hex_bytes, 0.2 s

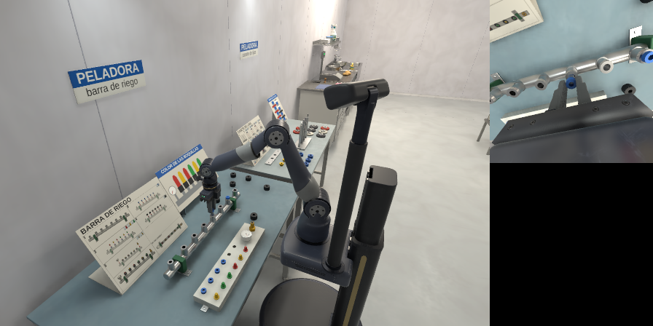R -164 789 1018, -1 100 0, 43 1 90, 20. Base. Camera 925, 0 47 88, 100 1 0

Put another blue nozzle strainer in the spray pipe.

7FD7FB8C2800800800DF1800800800
